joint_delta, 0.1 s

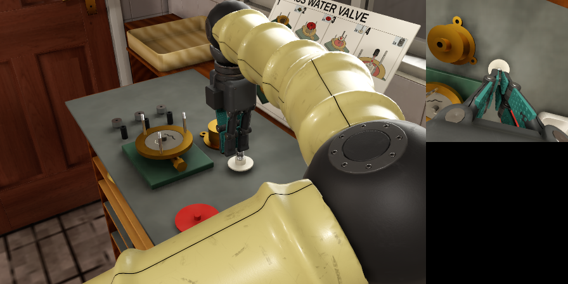R joints 120 39 70 100 -67 -86 -104, 744 -146 957, 0 1 -100, -34 -94 -1, 6. Torso joints 455. Camera 197 -589 1405, 63 57 -53, 65 -76 -5

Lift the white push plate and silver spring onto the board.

R498500498501498503500494
